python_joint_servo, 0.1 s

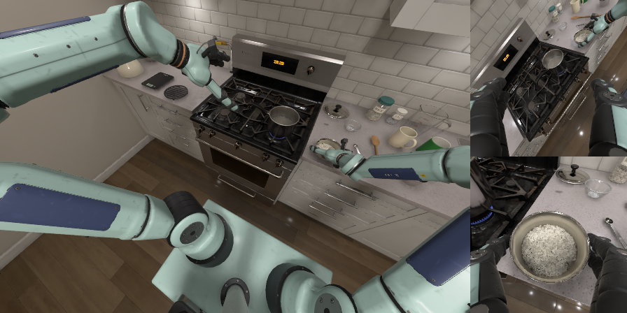R joints 0 39 3 119 16 -31 65, 718 -140 45, 75 21 -63, 27 -96 0, 134, tips 0 -80 177, 15 77 178, -15 77 178. L joints -17 -27 -16 120 -17 48 14, 471 314 413, 71 -31 -64, -65 -63 -42, 152, tips 0 92 177, 15 -91 178, -15 -91 178. Torso joints 540. Camera 33 36 706, 50 29 -82, 50 -87 0
right.servo_j([0.008, 0.678, 0.058, 2.085, 0.284, -0.548, 1.136])
right.gripper.move(0.134)
right.move_thumb(0.000, -0.080, 0.177)
right.move_index(0.015, 0.077, 0.178)
right.move_middle(-0.015, 0.077, 0.178)
left.servo_j([-0.298, -0.475, -0.285, 2.088, -0.300, 0.843, 0.247])
left.gripper.move(0.152)
left.move_thumb(0.000, 0.092, 0.177)
left.move_index(0.015, -0.091, 0.178)
left.move_middle(-0.015, -0.091, 0.178)
torso.move(0.540)

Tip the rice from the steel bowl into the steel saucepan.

right.servo_j([0.008, 0.684, 0.058, 2.078, 0.285, -0.550, 1.136])
right.gripper.move(0.117)
right.move_thumb(0.000, -0.071, 0.177)
right.move_index(0.015, 0.066, 0.178)
right.move_middle(-0.015, 0.066, 0.178)
left.servo_j([-0.298, -0.475, -0.286, 2.088, -0.300, 0.843, 0.246])
